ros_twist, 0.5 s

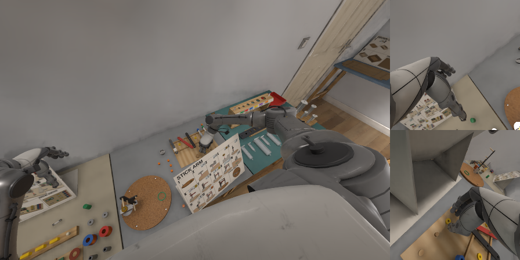R 503 -286 51, 0 -1 -100, -38 93 -1, 26, tips 15 29 134, 26 71 136, 7 71 136, -11 43 71. L 501 356 375, 0 0 -100, -100 0 0, 104, tips 9 10 133, 25 -112 135, 6 -113 135, -11 -113 131. Base. Head -24 52. Camera 124 -31 851, 56 -25 -79, -41 -91 0

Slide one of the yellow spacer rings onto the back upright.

right_twist: {linear: {x: 0.001, y: 0.002, z: -0.041}, angular: {x: 0.00, y: 0.00, z: 0.02}}
right_gripper: {position: 0.023}
right_thumb: {thumb_x: 0.001, thumb_y: 0.000, thumb_z: 0.000}
right_index: {index_x: 0.000, index_y: 0.000, index_z: 0.000}
right_middle: {middle_x: 0.000, middle_y: 0.000, middle_z: 0.000}
right_ring: {ring_x: 0.000, ring_y: 0.000, ring_z: 0.000}
left_twist: {linear: {x: 0.000, y: 0.000, z: 0.000}, angular: {x: 0.00, y: 0.00, z: 0.00}}
left_gripper: {position: 0.104}
left_thumb: {thumb_x: 0.000, thumb_y: 0.000, thumb_z: 0.000}
left_index: {index_x: 0.000, index_y: 0.000, index_z: 0.000}
left_middle: {middle_x: 0.000, middle_y: 0.000, middle_z: 0.000}
left_ring: {ring_x: 0.000, ring_y: 0.000, ring_z: 0.000}
cmd_vel: {linear: {x: 0.000, y: 0.000}, angular: {z: 0.000}}
head: {pan: 0.00, tilt: 0.00}
